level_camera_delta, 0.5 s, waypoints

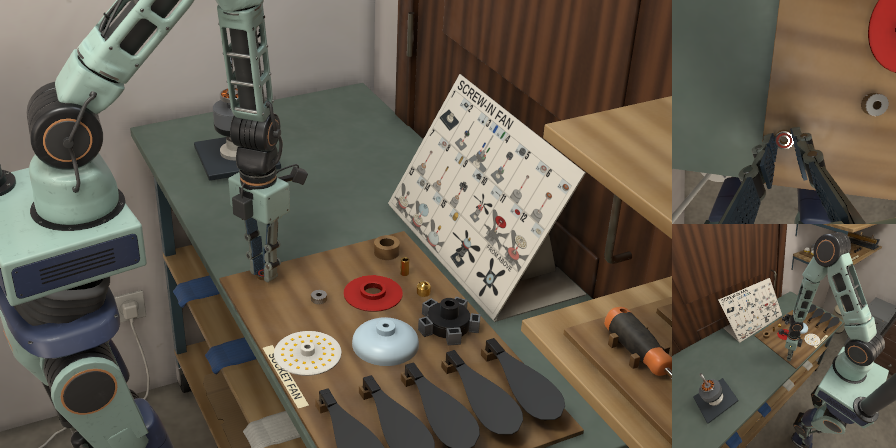R -140 1089 1538, 0 100 0, 73 0 -68, 23. Base. Camera 1122, 0 54 84, 100 1 0

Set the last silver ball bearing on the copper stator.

R472391647500470500478 B500500500
